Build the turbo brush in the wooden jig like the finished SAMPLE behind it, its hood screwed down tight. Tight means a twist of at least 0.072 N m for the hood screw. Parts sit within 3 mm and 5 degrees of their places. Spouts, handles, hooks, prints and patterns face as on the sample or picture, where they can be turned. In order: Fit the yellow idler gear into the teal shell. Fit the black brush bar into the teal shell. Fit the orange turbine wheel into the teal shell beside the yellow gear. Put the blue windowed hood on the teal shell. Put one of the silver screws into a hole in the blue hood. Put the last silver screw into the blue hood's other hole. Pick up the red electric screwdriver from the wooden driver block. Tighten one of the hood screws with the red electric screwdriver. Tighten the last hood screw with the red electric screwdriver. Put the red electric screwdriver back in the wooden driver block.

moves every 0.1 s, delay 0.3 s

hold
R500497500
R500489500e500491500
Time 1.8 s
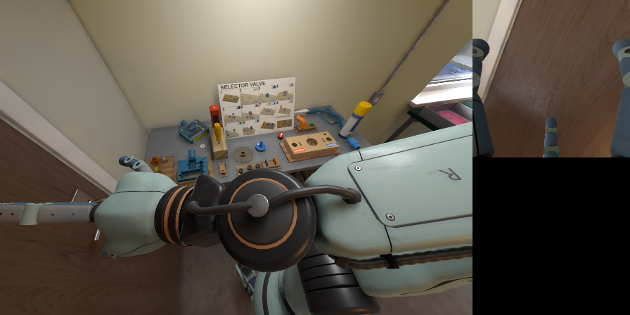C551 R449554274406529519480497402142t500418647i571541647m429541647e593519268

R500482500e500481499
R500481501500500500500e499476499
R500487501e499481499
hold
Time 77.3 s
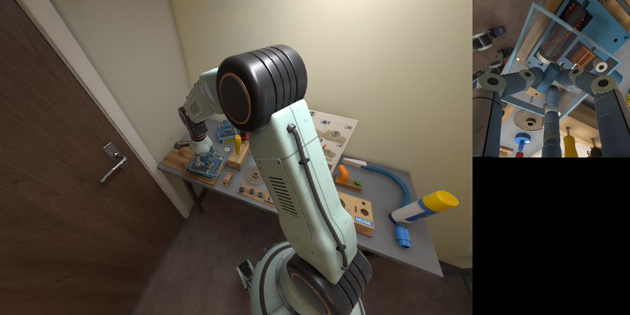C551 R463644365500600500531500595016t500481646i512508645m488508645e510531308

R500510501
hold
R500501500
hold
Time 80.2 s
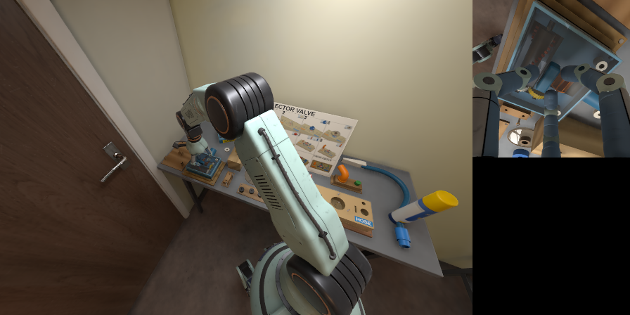C551 R458655372501600497539502592030t500475647i519511646m480511646e503544318

Ri502501500m501499500
hold
R500499500
R500492500i500499500
R501486499t500505500i496497500m505497500
R508485494i495497500
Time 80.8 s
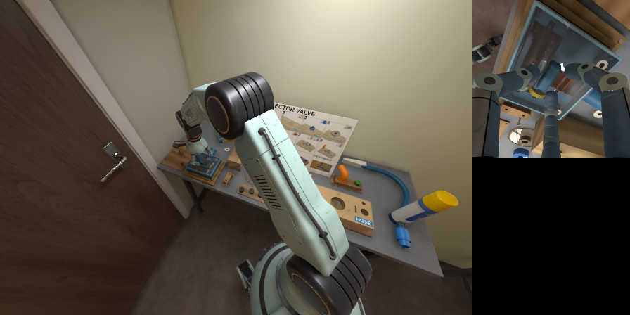C551 R458655372501600497539502592034t500476647i523513647m479512647e503544317

R516487487i494497500m504498500
R526491479501500501500t500502499i496498498m503498498
R533497473t500499500i497499500m501500500
R537500470501500500500t500499500
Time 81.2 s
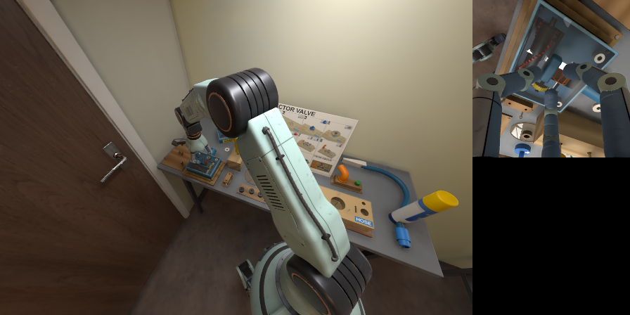C551 R459650371502600497539502592027t500480647i521511647m482510647e505540315

R538500469
R539500468501500500500
R538503470
R528514477
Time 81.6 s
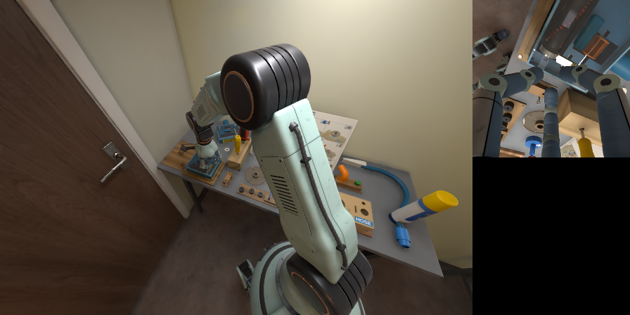C551 R472648360500600499539501592022t500481646i517510647m484509647e513529308

R518524486
R509523493
R502516498500500500500
R500509500
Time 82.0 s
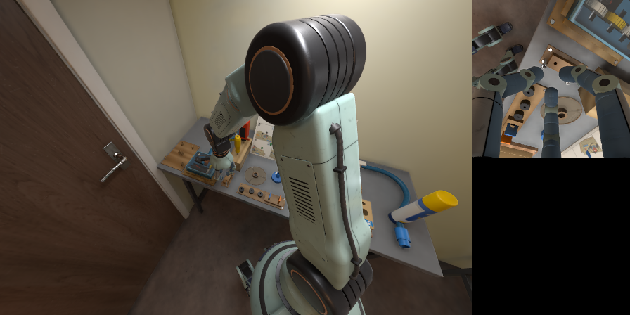C551 R488651348500600500539500592022t500481646i517510647m484510647e520522301

R500504500
hold
hold
R498504500t500504500i497498499m503498499
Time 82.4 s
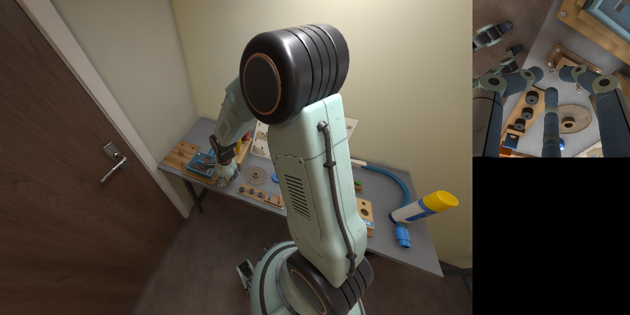C551 R490658346500600500538500592022t500481646i517510647m484510647e519524304

R497508500t500503499i495497498m505497498
R498509500t500503500i497498500m503498500
R500509500t500502499i496498498m503498498
R500508500t500499501i501500501m499501501
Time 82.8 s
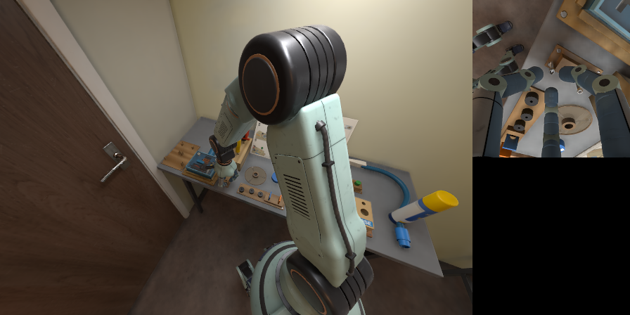C551 R490659346500600500539500592021t500481646i516509647m484509647e518525305

R500507500t500502499i496498498m503498498
R500506500t500499501i501501501m498501501
R500505500t500503499i497498499m503498499
R500503500t500503500i498499501m502499501
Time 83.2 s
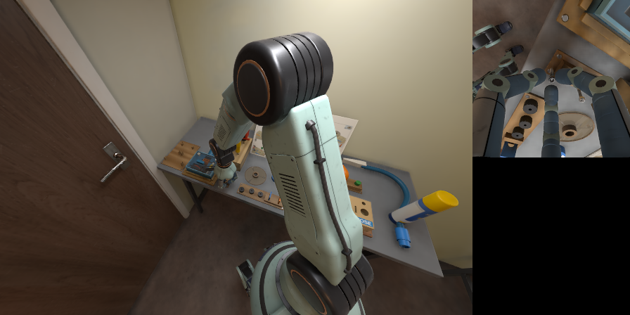C551 R489663346500600500539500592013t500484646i512507646m488507645e516527307

R500502500t500504500
Rt500503501i498499501m502499501
Rt500500501i501500500m499500500
Rt500502499i497498499m504498498
